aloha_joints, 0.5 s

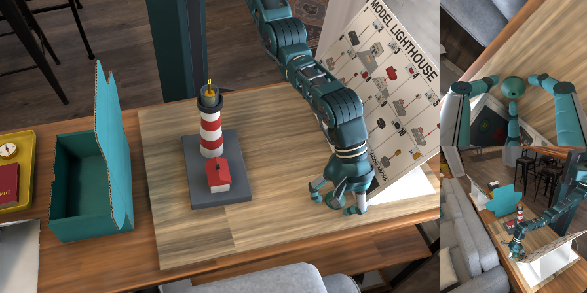R joints 56 71 34 9 -66 166, 467 -542 28, 0 0 -100, -73 68 0, 60, tips 0 -38 153, 34 19 153, -33 19 153. Torso joints 428. Base. Camera 343 -1026 792, -18 57 -80, 96 29 -1
[0.976, 1.244, 0.585, 0.163, -1.148, 2.898, 0.41, 0.000, -0.038, 0.153, 0.034, 0.019, 0.153, -0.033, 0.019, 0.153, 0.428, 0.000, 0.000, 0.000]

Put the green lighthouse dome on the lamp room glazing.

[0.976, 1.250, 0.563, 0.164, -1.132, 2.895, 0.33, 0.000, -0.032, 0.153, 0.028, 0.016, 0.153, -0.028, 0.016, 0.153, 0.428, 0.000, 0.000, 0.000]
